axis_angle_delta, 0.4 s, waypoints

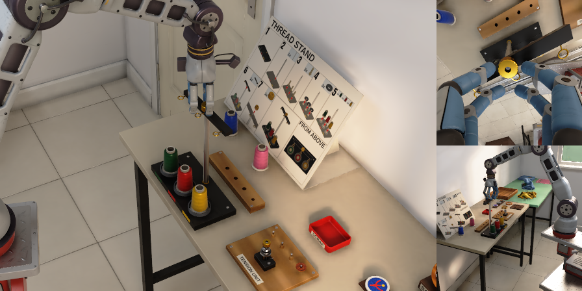R 448 -539 279, 1 0 -100, -99 11 -1, 34, tips 18 -26 147, 18 24 147, -18 15 144, -18 -14 144. Camera -892 -281 1363, 73 -17 -66, -20 -98 3

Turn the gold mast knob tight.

position: -1.5 -0.6 0.0; rotation: 0.00 0.01 1.00 56.0; gripper: 3.7; thumb: 0.0 -0.1 0.0; index: 0.0 0.3 0.0; middle: 0.0 1.1 0.3; ring: 0.0 -1.1 0.2
